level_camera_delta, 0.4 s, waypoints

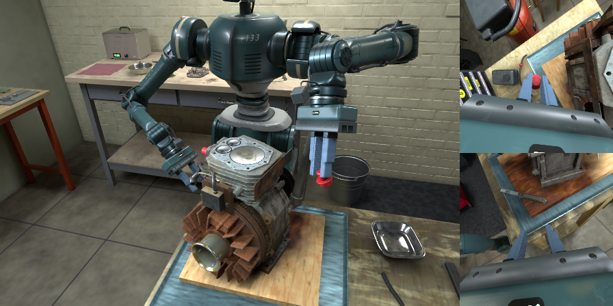R -132 634 860, 60 68 -42, -58 1 -81, 38. L 156 359 516, -10 89 -45, -50 35 80, 16. Base. Camera 697, -2 52 86, 100 5 0

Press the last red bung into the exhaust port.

R500500500 L422455571492514463484 B500500500
